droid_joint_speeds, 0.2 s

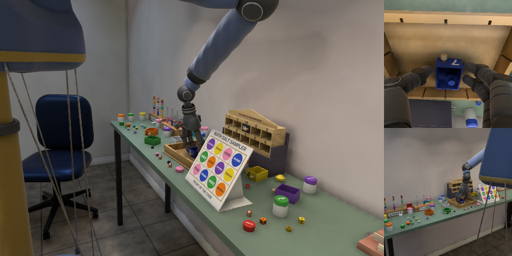R joints 64 69 -107 120 -50 -40 66, 513 -436 39, 20 -10 -97, 43 90 0, 64, tips 0 -44 177, 15 42 178, -15 43 178. Torso joints 919. Base. Camera -453 -1041 442, 81 53 -26, 55 -83 4

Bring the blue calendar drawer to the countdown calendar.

[0.00, 0.00, 0.00, 0.00, 0.00, 0.00, 0.00, 0.65, 0.000, 0.023, 0.000, 0.000, -0.023, 0.000, 0.000, -0.023, 0.000, 0.000, 0.000, 0.000, 0.00]
